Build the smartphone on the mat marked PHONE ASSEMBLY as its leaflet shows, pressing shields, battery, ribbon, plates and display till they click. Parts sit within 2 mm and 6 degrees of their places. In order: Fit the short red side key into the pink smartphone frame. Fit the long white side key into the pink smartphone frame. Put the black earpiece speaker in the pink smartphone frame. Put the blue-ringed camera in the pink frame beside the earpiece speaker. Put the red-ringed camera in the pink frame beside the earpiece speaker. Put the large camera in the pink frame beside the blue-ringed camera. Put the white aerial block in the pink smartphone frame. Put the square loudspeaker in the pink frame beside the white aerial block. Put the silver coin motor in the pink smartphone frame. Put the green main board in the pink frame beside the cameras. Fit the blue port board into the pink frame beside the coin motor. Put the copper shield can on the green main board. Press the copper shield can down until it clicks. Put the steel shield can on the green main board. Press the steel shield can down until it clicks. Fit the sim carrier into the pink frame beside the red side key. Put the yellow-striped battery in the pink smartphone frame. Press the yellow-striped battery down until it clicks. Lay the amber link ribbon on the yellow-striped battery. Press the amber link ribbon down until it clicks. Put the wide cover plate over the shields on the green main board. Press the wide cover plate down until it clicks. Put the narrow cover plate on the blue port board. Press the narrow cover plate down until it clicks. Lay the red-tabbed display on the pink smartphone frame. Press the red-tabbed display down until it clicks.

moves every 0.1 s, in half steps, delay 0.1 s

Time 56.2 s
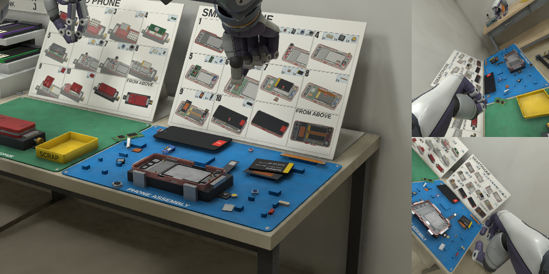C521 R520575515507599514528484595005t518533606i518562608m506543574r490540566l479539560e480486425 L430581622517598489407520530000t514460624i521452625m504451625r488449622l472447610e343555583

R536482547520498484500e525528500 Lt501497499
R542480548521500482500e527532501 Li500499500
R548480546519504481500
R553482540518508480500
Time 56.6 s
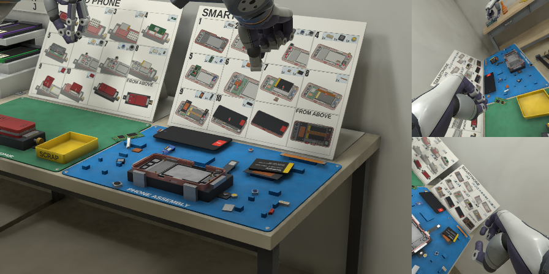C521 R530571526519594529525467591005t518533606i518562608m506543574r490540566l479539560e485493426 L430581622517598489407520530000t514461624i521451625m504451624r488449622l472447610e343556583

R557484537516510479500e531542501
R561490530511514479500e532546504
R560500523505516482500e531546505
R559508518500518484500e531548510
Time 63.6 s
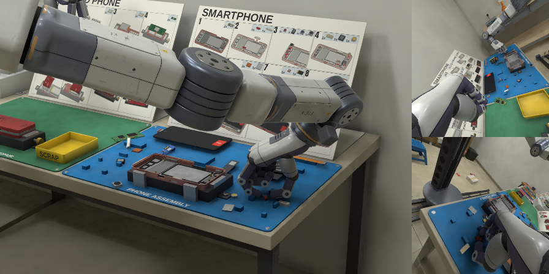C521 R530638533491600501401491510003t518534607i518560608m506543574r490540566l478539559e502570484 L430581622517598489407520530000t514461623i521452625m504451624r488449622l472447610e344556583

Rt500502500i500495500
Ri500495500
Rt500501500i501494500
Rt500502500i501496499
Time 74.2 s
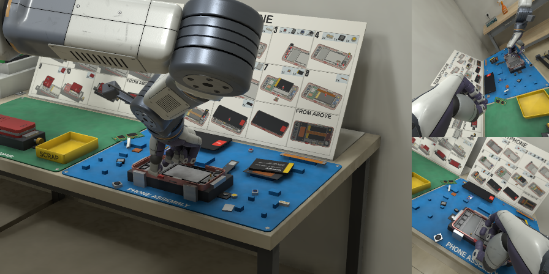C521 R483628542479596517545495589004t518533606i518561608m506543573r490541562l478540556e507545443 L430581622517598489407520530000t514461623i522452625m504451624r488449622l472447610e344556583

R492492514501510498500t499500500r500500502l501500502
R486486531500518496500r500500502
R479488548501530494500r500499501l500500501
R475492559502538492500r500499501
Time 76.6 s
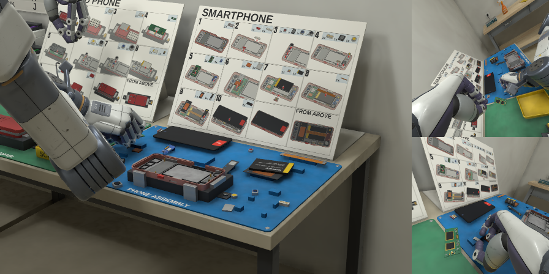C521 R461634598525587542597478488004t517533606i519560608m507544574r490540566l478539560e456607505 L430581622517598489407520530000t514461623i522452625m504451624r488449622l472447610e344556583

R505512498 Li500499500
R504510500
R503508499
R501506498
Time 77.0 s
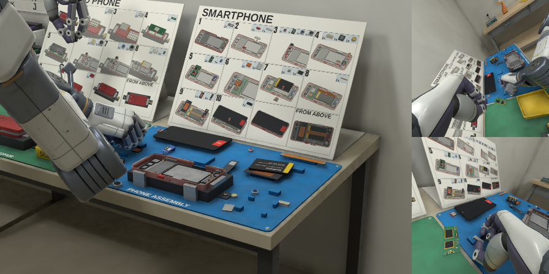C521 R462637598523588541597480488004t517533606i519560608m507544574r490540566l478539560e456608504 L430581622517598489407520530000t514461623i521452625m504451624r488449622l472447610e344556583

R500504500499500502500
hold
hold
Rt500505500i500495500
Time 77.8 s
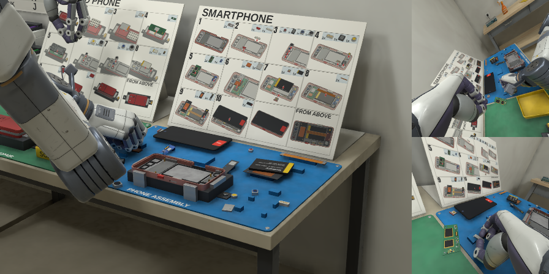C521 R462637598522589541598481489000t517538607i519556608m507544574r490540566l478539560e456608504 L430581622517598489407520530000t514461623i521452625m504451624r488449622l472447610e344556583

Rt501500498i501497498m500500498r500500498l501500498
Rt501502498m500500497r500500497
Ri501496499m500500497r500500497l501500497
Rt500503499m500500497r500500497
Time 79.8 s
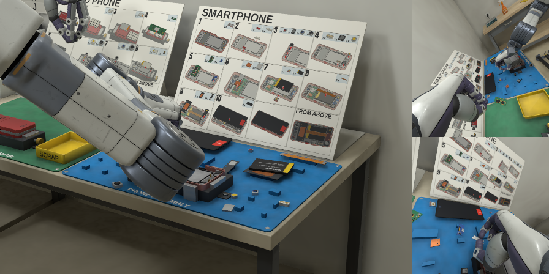C521 R484626573506598521585484550000t518536607i519553607m507545565r490541558l478541553e493589471 L430581622517598489407520529000t514461623i522452625m504451624r488449622l472447610e344556583

R554498443485458508500
R555498443485458508500
R552498446487460507500
R544498456490466506500t500505497r500501499
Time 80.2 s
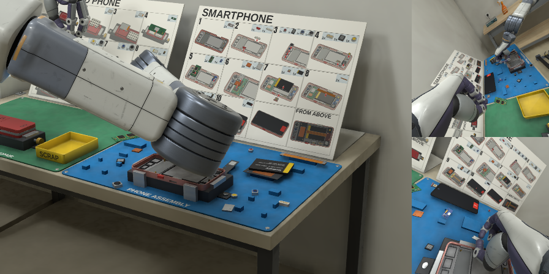C521 R496626561496599510566495575000t518536607i519553607m507545565r490541558l478541553e504570455 L430581622517598489407520530000t514461623i522452625m504451624r488449622l472447610e344556583

R530500469494476506500
R517510484
R506522494499496502500
R500518500
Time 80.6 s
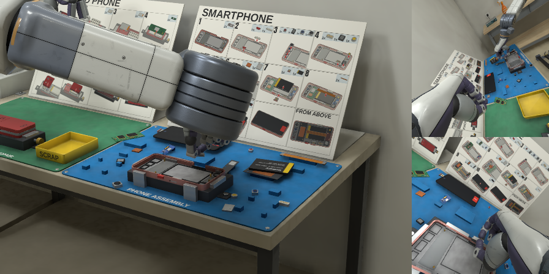C521 R501627555492600505554500584000t518536607i519553607m507545565r490542557l478541552e505563451 L430581622517598489407520530000t514461623i522452625m504451624r488449622l472447610e344556583

hold
R500500500
hold
R500500500499502502500
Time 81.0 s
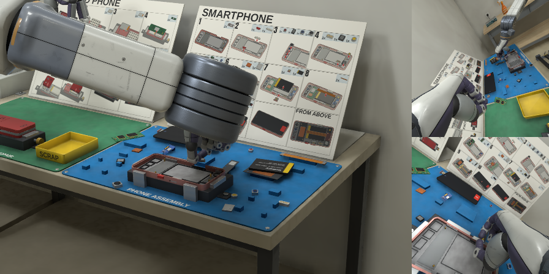C521 R501629555492600505553500585000t518536607i519553607m507545565r490542557l478541552e505563451 L430581622517598489407520530000t514461623i522452625m504451624r488449622l472447610e344556583

R503500499496502512500
R504502500495502522500
R504502500496502528500
R503502499496502529500
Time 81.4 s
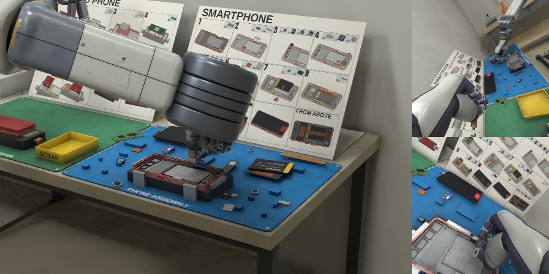C521 R501629554481598503554508584000t518536607i519553607m507545565r490542557l478541552e506562451 L430581622517598489407520530000t514461623i522452625m504451624r488449622l472447610e344556583

R504502500494502528500
R502502501495502527500
R502504501498500517500
R502504501
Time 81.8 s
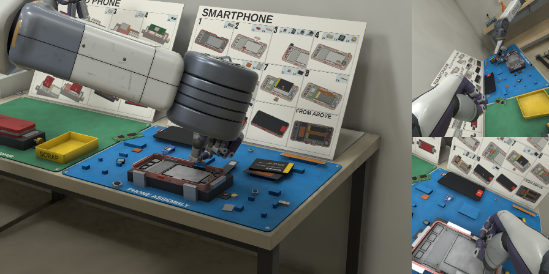C521 R501629554461592500552522583000t518536607i519553607m507545565r490542557l478541552e506563453 L430581622517598489407520530000t514461623i522452625m504451624r488449622l472447610e344556583

R500504500
R498504499
hold
hold
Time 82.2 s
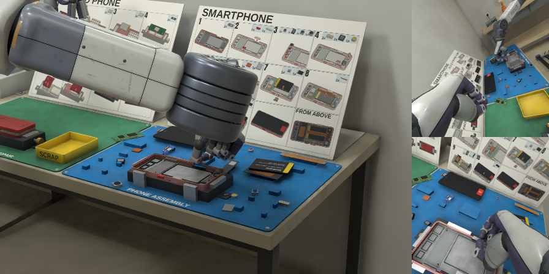C521 R501630554461592500552522583000t518536607i519553607m507545565r490542557l478541552e505563453 L430581622517598489407520530000t514461623i522452625m504451624r488449622l472447610e344556583

R503500499 Li500498500
Ri501497499
hold
R500500500498500499500
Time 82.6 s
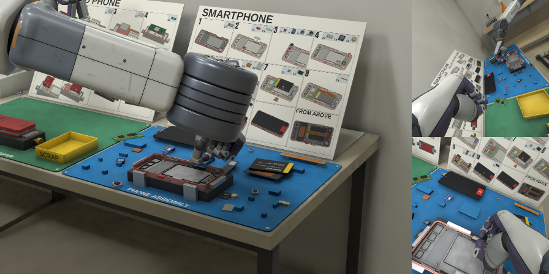C521 R501630554461592500552522583000t518537606i519554608m507545565r490542557l478541552e505563453 L430581622517598489407520530000t514461623i522452625m504451624r488449622l472447610e344556583

R500502500493500492500
R497502501491500484500
R497502501493500487500
R499502502
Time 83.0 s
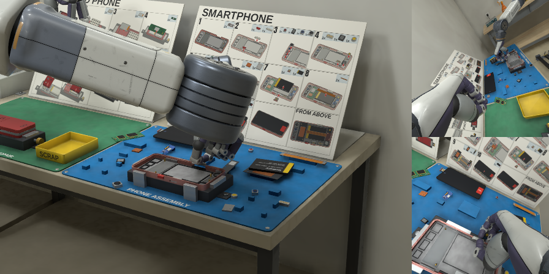C521 R501631554468595495554522581000t518537606i519554608m507545565r490542557l478541552e505565454 L430581622517598489407520530000t514461623i522452625m504451624r488449622l472447610e344556583

R501500503498500499500
hold
R501502503
hold
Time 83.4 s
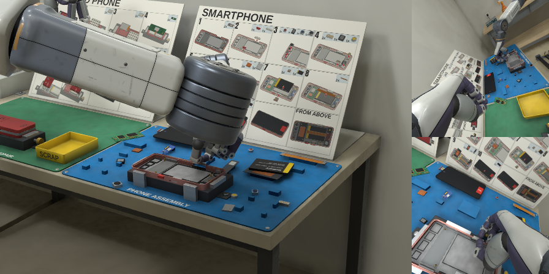C521 R501631555469595495554522581000t518537606i520554608m507545565r490542557l478541552e505565455 L430581622517598489407520530000t514461623i522452625m504451624r488449622l472447610e344556583

R500502500
R500504500
hold
R500504500
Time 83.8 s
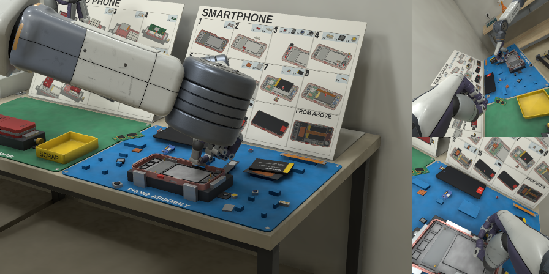C521 R501631554469595495554522581000t518537606i520554608m507545565r490542557l478541552e505565455 L430581622517598489407520530000t514461623i522452625m504451624r488449622l472447610e344556583

hold
hold
hold
R500500500
R500498500 Li500498500
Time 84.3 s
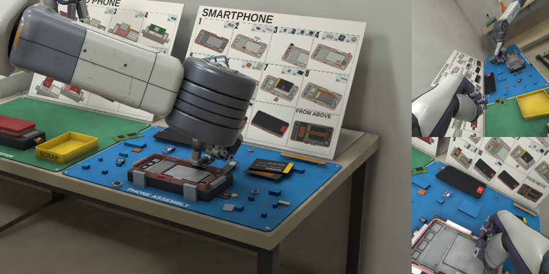C521 R501631554469595495554522581000t518537606i520554608m507545565r490542557l478541552e505565455 L430581622517598489407520530000t514461623i522452625m504451624r488449622l472447610e344556583

hold
R500498500
hold
Li501498500
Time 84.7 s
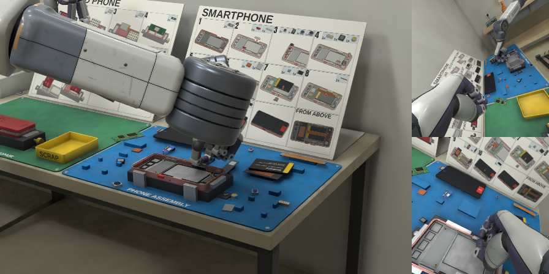C521 R501631554469595495554522581000t518537606i520554608m507545565r490542557l478541552e505565455 L430581622517598489407520530000t514461623i521452625m504451624r488449622l472447610e344556583

hold
Lt500497499
R500500500504502497500
R501500498518506487500
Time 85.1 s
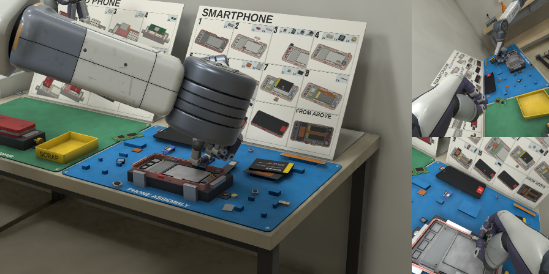C521 R501631554469595495554522581000t518537606i520554608m507545565r490542557l478541552e505565454 L430581622517598489407520530000t514461623i522452625m504451624r488449622l472447610e344556583

R502498496535508478500
R498496495540508476500
R496498498528504486500
Lt501497499
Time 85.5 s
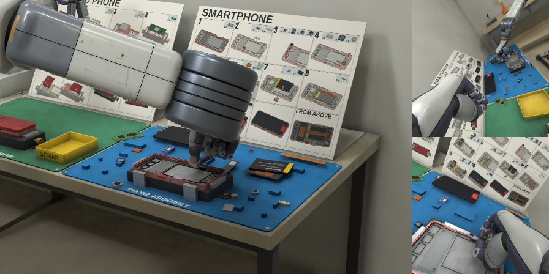C521 R501631554483597518559495580000t517537606i520554608m507545565r490542557l478541552e505561447 L430581622517598489407520530000t514461623i522452625m504451624r488449622l472447610e344556583

R501502503503500499500
Li500498500
hold
R502502501
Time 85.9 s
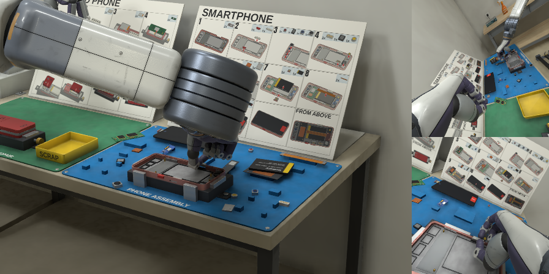C521 R501631555484597521559493580000t517537606i520554608m507545565r490542557l478541552e505561446 L430581622517598489407520530000t514461623i522452625m504451624r488449622l472447610e344556583

R500504500
R500504500 Li500498500
hold
hold
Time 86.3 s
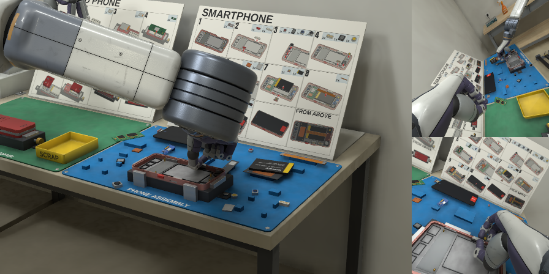C521 R501631555484596521559493580000t517537606i520554608m507545565r490542557l478541552e505561446 L430581622517598489407520530000t514461623i521452625m504451624r488449622l472447610e344556583

hold
Rt500502499i500498499
R500498500t500499500i500499500
R500494500t500498500i500502500
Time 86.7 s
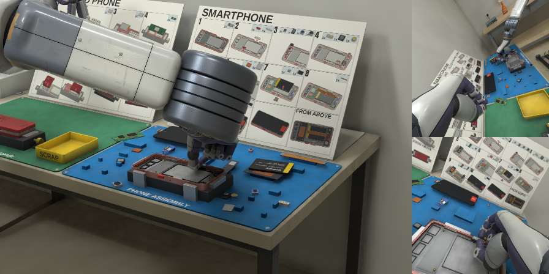C521 R501631555484597521559493580000t517536606i519554608m507545565r490542557l478541552e505561446 L430581622517598489407520530000t514461623i521452625m504451624r488449622l472447610e344556583

R500488500t500495501i500505500
R498484499t500497500i499507500m500499502r500499502l500499501
R498484499t500499500m500499505r500499504l500499504
R500490500m500499507
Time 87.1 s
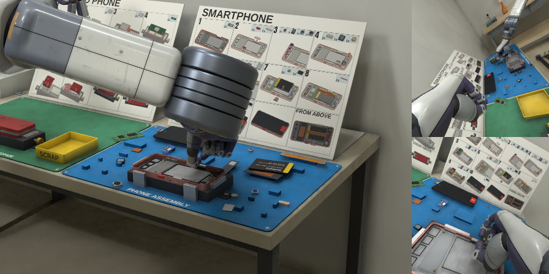C521 R501629555484597521559492580004t517533606i519559608m507544566r490542558l478541553e505559446 L430581622517598489407520530000t514461623i521452625m504451624r488449622l472447610e344556583

R500496500l500500503
Rm499500504r500500502
Rl500500502
R500496500t500498500i499502499m500500502r500500502
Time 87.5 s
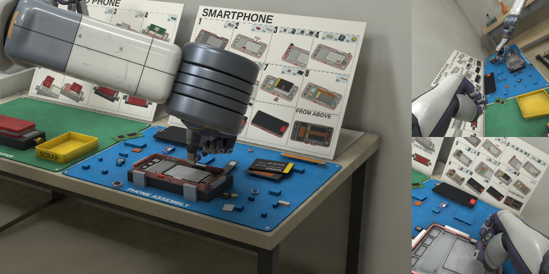C521 R501628555484597521559493580004t517533606i518561608m506543573r490541563l478540558e505559446 L430581622517598489407520530000t514461623i521452625m504451624r488449622l472447610e344556583

R500476500r500500502
R499456502500498500500
R494466503500486496500r500500502l501499501
R490488506501472494500r500499502
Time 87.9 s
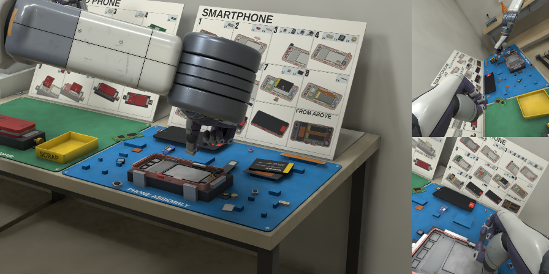C521 R501622555484597520556492583006t517532606i518563607m507543574r490541564l478540558e506554446 L430581622517598489407520530000t514461623i521452625m504451624r488449622l472447610e344556583

R485500508502456492500
R483500511503446490500
R482500513504444488500
R480500512503444490500
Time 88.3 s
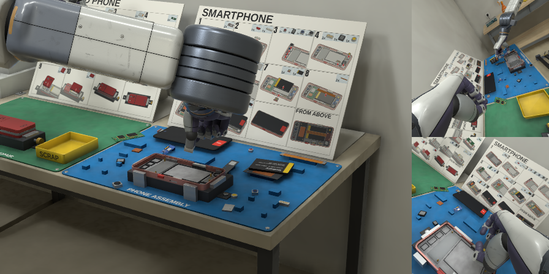C521 R497622557485597516522487597006t517532606i518563607m507543574r490540566l479539559e507553447 L430581622517598489407520530000t514461623i521452625m504451624r488449622l472447610e344556583

R480502512501442489500 Li501498500
R480502512503442490500
R478502511502440492500
R480500512504440493500
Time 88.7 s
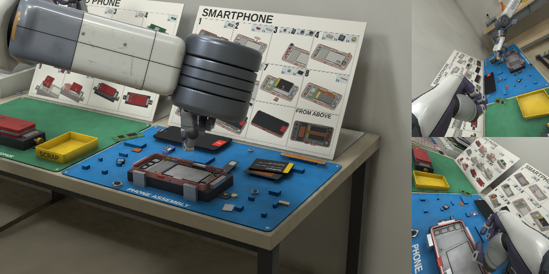C521 R493622559486598511479486597006t517532606i518563607m507543574r490540566l479539559e507558452 L430581622517598489407520530000t514461623i522452625m504451624r488449622l472447610e344556583

R477502513503440495500
R477502513501440494500
R479502514501440494500
R480502512503440495500
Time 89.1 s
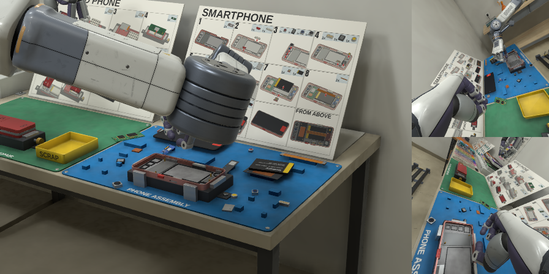C521 R488622562486599506434486574006t517532606i518563607m507543574r490540566l479539559e505568462 L430581622517598489407520530000t514461623i522452625m504451624r488449622l472447610e344556583

R480504512502442496500
R480504512500442496500
R480504512499442497500e487516575 Li500498500
R479506514501442498500e484510576
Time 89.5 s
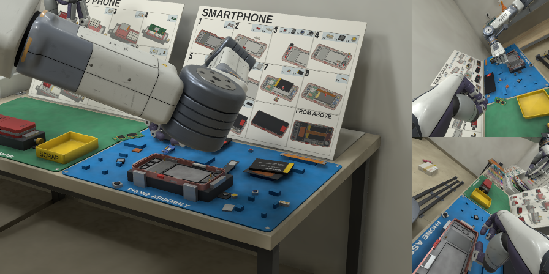C521 R484623564487599502411487544006t517532606i518563607m507543574r490540566l479539559e502574476 L430581622517598489407520530000t514461623i522452625m504451624r488449622l472447610e344556583

R479506514501440498500
R480506512500440500500
R478508511500440500500
R478508511500442500500 Li500498500
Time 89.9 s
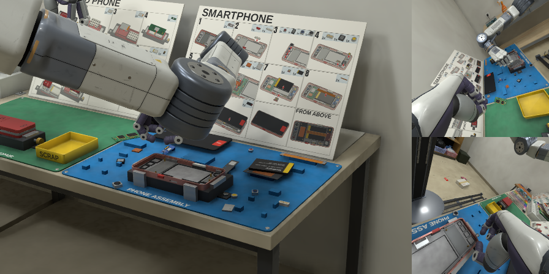C521 R479625566487599497401487501006t517532606i518563607m507543574r490540566l479539559e497576493 L430581622517598489407520530000t514461623i522452625m504451624r488449622l472447610e344556583

R479508514500442500500
R479510514499442502500
R477514513500442504500e470478572
R478516511500442504500e475464568
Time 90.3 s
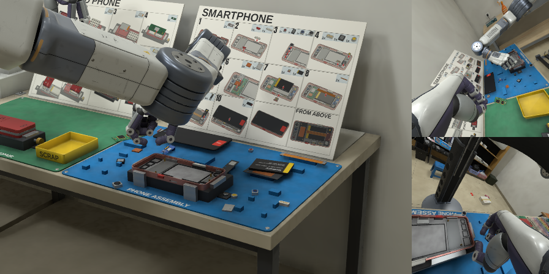C521 R474627569488599492410485459006t517532606i518563607m507543574r490540566l479539559e490574509 L430581622517598489407520530000t514461623i521452625m504451624r488449622l472447610e344556583

R482520513501442503500e469464570
R482526513500444504500e456480565
R486532509500460504500
R491536504501476503500
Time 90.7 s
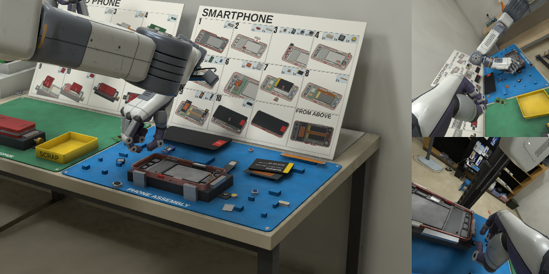C521 R471632571488598487432483428006t517532606i518563607m507543574r490540566l479539559e482569522 L430581622517598489407520530000t514461623i521452625m504451624r488449622l472447610e344556583

R497526501500488500500
R498510499
R500502500
hold
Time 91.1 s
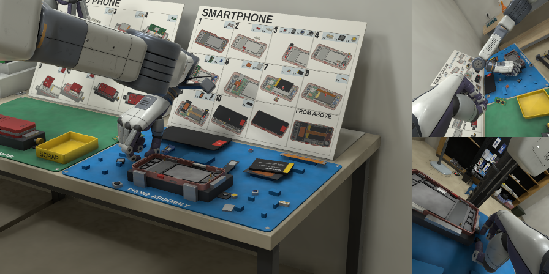C521 R470636571489598486436483425006t517532606i518563607m507543574r490540566l479539559e479571523 L430581622517598489407520530000t514461623i521452625m504451624r488449622l472447610e344556583

hold
R498504499
R498510499 Li500498500
R498512499
R498508499
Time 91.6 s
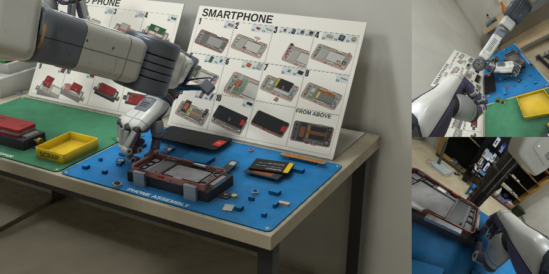C521 R470637571489598487436483425006t517532606i518563607m507543574r490540566l479539559e479571524 L430581622517598489407520530000t514461623i521452625m504451624r488449622l472447610e344556583

R498506499 Li501498500
R498506499 Li501497500
hold
hold
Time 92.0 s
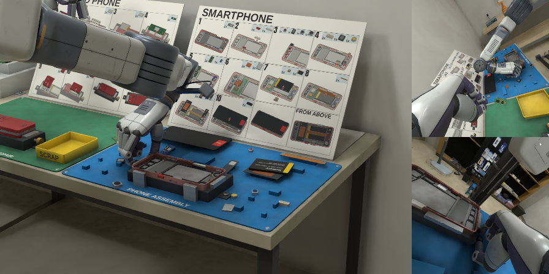C521 R470638571489598487436483425006t517532606i518563607m507543574r490540566l479539559e478572524 L430581622517598489407520530000t514461623i522452625m504451624r488449622l472447610e344556583

Rt500505500i500495500
hold
Li500498500
Ri500495500
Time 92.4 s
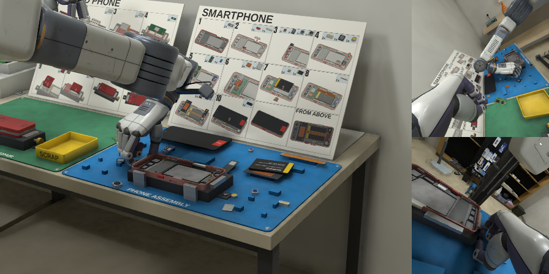C521 R470638571489598487436483425000t517536606i518558608m507543574r490540566l479539559e479572524 L430581622517598489407520530000t514461623i522452625m504451624r488449622l472447610e344556583

hold
Rt500497499i500499499
Rt501501498i501498498m500500498r500500498l500500499
Rm500500497r500500497l500500497
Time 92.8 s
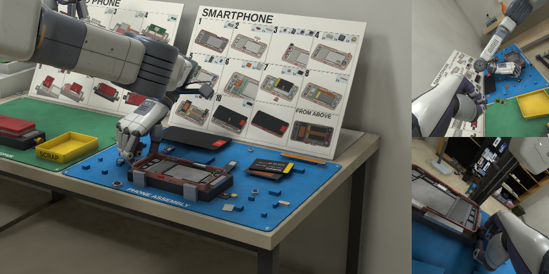C521 R470638571489598487436483425000t517535606i519556607m507543574r490540565l479539559e479572524 L430581622517598489407520530000t514461623i521452625m504451624r488449622l472447610e344556583

Rt501503499i501497499m500500497
Rt500503499m500500497r500500497l501501497
Ri500496498m500500497r500500497
Rm500500497l500501498
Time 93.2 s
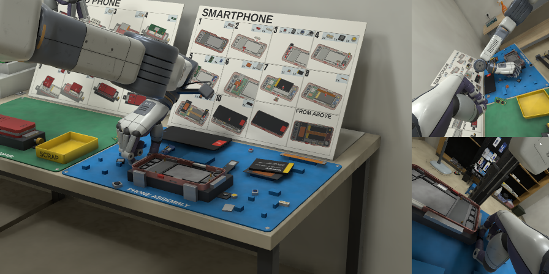C521 R470638571489598487436483425000t518535606i519556608m507544570r491540561l479540555e479572524 L430581622517598489407520530000t514461623i521452625m504451624r488449622l472447610e344556583

Rm500500497r500500497l500500498
Rm500500497l500500498
R500494500
R501484498500502500500m500501498r499501499l500501499
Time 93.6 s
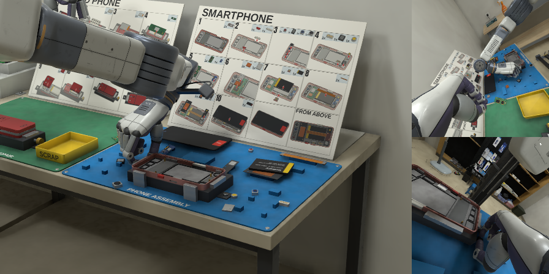C521 R470638571489598487436483425000t517535606i519556607m507544566r491540559l479540553e479572523 L430581622517598489407520530000t514461623i521452625m504451624r488449622l472447610e344556583

R502466496501508498500
R503456495501516498500e538478475
R504456488500532496500r500502499e550472461
R502464483499548490500e556480442
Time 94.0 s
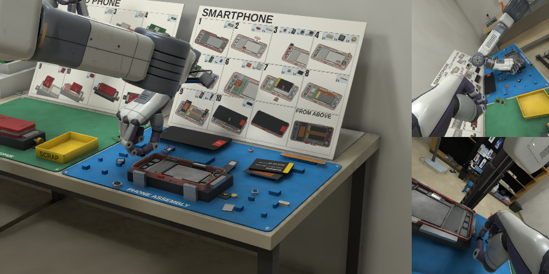C521 R470630570490599488427485434000t517535606i519556607m507545565r490541558l478541552e487568518 L430581622517598489407520530000t514461623i521452625m504451624r488449622l472447610e344556583

R504474480499554490500
R504480480500556491500
R504486480502556492500
R504490480502558492500
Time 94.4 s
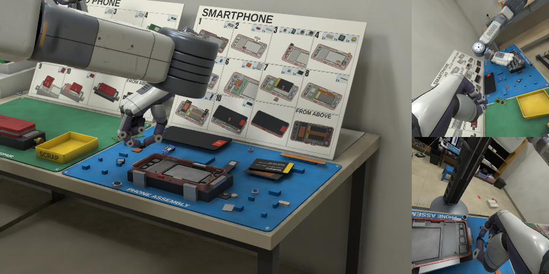C521 R471625566494599492405491469000t517535606i519556607m507545565r490543557l478541552e497566502 L430581622517598489407520530000t514461623i521452625m504451624r488449622l472447610e344556583

R504494480502558492500
R504496480504558493500
R504498480503558495500
R504500480503558495500
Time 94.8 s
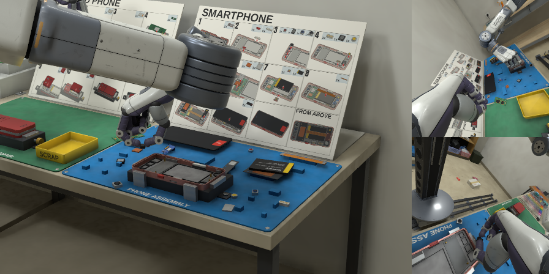C521 R472624561497600495401497512000t517535606i519556607m507545565r490543557l478541552e504565485 L430581622517598489407520530000t514461623i521452625m504451624r488449622l472447610e344556583

R505504478506556494500
R504506480506554494500
R503510486504544497500
R503516490503532499500
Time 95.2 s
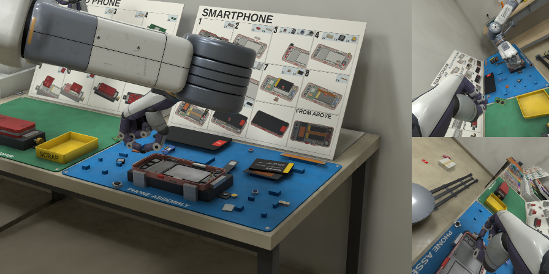C521 R473625557500600499412500548000t517535606i519556607m507545565r490543557l478541552e507561471 L430581622517598489407520530000t514461623i521452625m504451624r488449622l472447610e344556583

R501522494503516499500
R501524498
R500518500
hold
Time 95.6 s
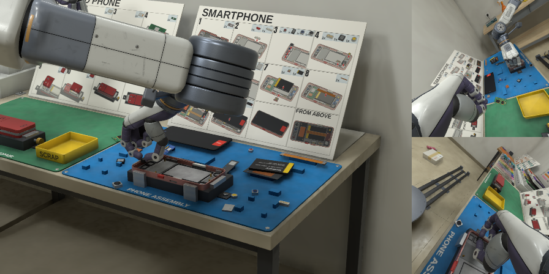C521 R473630557500600500416500554000t517535606i519556607m507545565r490543557l478541552e507561469 L430581622517598489407520530000t514461623i521452625m504451624r488449622l472447610e344556583

hold
hold
R500500500500498500500
R499500502
hold
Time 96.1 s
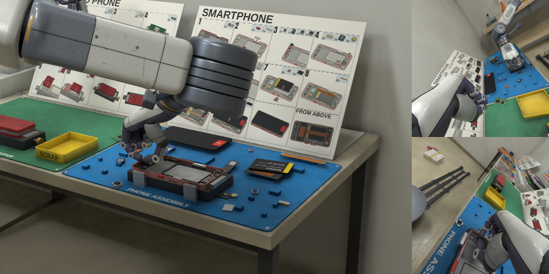C521 R473630557500600500416500554000t517535606i519556607m507545565r490543557l478541552e507562469 L430581622517598489407520530000t514461623i521452625m504451624r488449622l472447610e344556583

R499502502
R500504500
hold
R500502500
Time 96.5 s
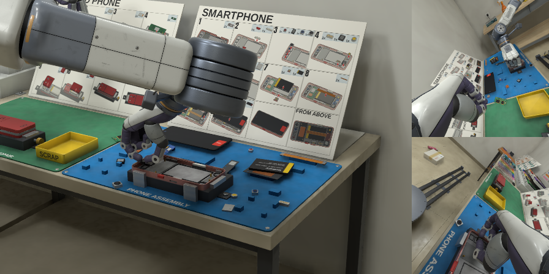C521 R473631557500600500416500554000t517535606i519556607m507545565r490543557l478541552e507562469 L430581622517598489407520530000t514461623i521452625m504451624r488449622l472447610e344556583

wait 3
Rt500502499i500498499
R500498500t500499500i500499500
R500494500t500498500i500502500
R500488500t500497500i500503500
